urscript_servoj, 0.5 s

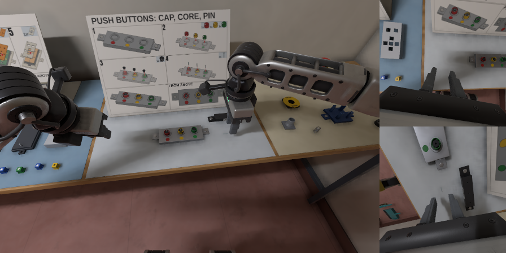R joints 75 31 -84 93 -105 91 -33, 461 -126 42, 1 -5 -100, 100 9 0, 30. L joints 28 52 -30 136 -131 101 49, 385 226 100, 41 -3 -91, -8 -100 0, 31. Torso joints 379. Base. Head 0 50. Camera 117 0 446, 64 0 -77, 0 -100 0
servoj([1.3015, 0.5477, -1.4689, 1.6302, -1.8301, 1.5813, -0.5836]) # right
rq_move(186) # right
servoj([0.4886, 0.9123, -0.5163, 2.3823, -2.2906, 1.7615, 0.8613]) # left
rq_move(183) # left
set_torso([0.379])
set_base([0.000, 0.000, 0.0000])
set_head([0.0003, 0.8722])

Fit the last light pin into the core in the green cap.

servoj([1.2597, 0.5391, -1.4945, 1.6014, -1.8688, 1.5308, -0.6023]) # right
rq_move(221) # right
set_base([0.000, 0.000, -0.0001])
